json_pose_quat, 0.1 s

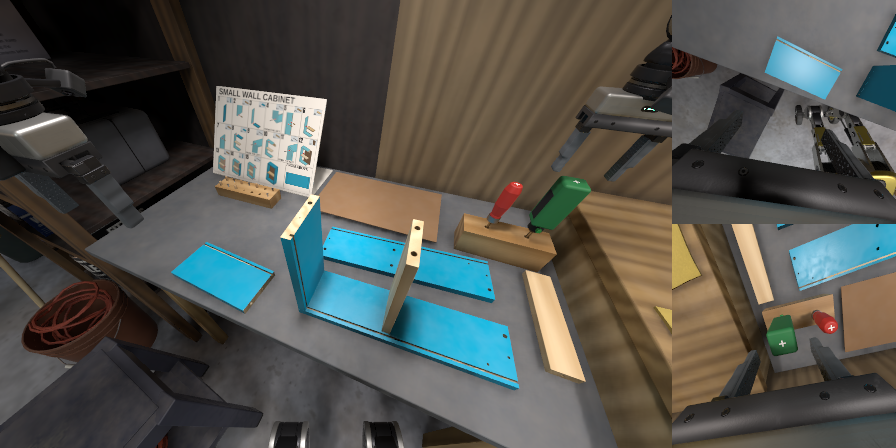R 484 -453 253, 0 0 -100, 40 92 0, 70. L 357 331 262, 1 -1 -100, -25 -97 1, 110. Base. Head 0 44. Camera 122 0 462, 72 0 -70, 0 -100 0
{"right": {"position": [0.484, -0.453, 0.253], "rotation": [0.000, 0.202, 0.979, 0.001], "gripper": 0.070}, "left": {"position": [0.357, 0.331, 0.262], "rotation": [0.003, 0.992, -0.127, 0.006], "gripper": 0.110}, "base": [0.000, 0.000, 0.000], "head": [0.000, 0.770]}

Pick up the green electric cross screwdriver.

{"right": {"position": [0.483, -0.454, 0.218], "rotation": [0.000, 0.205, 0.979, 0.001]}, "left": {"position": [0.357, 0.330, 0.262]}}
